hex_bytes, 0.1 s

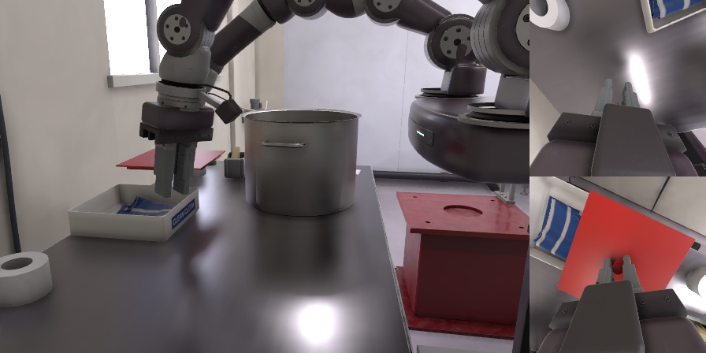R -219 194 1010, -38 91 -17, -40 0 91, 21. L -140 176 623, -15 99 4, 67 8 74, 22. Base. Camera 315, 0 25 97, 100 1 0

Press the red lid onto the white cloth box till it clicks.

8B7716838800800800FFF7FE7FB802800800800C42800800800
